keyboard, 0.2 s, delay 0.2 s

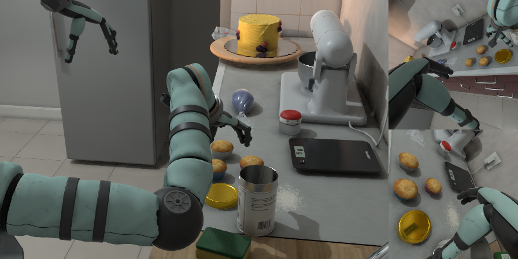R 63 500 920, 2 100 1, 79 -2 61, 81, tips 13 -21 98, 18 100 98, 3 100 99. L -204 293 947, 0 100 0, -79 0 -61, 81, tips 13 10 103, 18 -89 104, 3 -90 105. Camera 636, 0 44 90, 100 0 0

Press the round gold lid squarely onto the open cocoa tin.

R> d1 f25 w6
